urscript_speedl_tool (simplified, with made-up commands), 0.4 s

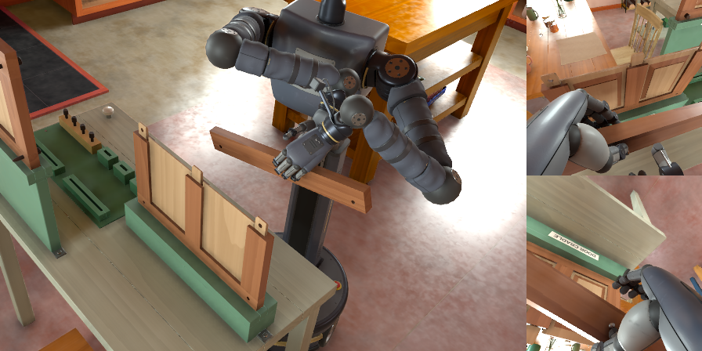R 150 833 1073, -73 19 -66, 26 97 -1, 82, tips 15 -2 124, 21 95 126, 4 95 125, -13 96 122, -28 96 106. L 132 817 1015, -27 84 46, 71 -16 69, 19, tips 15 -29 124, 21 -64 125, 4 -63 125, -12 -62 121, -28 -61 110. Base. Camera 1194, 6 65 76, 100 -10 0

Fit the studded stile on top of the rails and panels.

right: speedl(in_tool([0.022, -0.022, 0.012, -0.04, 0.18, 0.19]), a=5)
right: rq_move(110)
right: set_thumb([0.000, 0.038, 0.000])
right: set_index([0.000, -0.033, 0.000])
right: set_middle([0.000, -0.035, 0.000])
right: set_ring([0.000, -0.032, 0.000])
right: set_little([0.000, -0.032, 0.006])
left: speedl(in_tool([0.000, 0.000, 0.000, 0.00, 0.00, 0.00]), a=5)
left: rq_move(244)
left: set_thumb([0.000, 0.000, 0.000])
left: set_index([0.000, 0.000, 0.000])
left: set_middle([0.000, 0.000, 0.000])
left: set_ring([0.000, 0.000, 0.000])
left: set_little([0.000, 0.000, 0.000])
set_base([0.000, 0.000, 0.000])
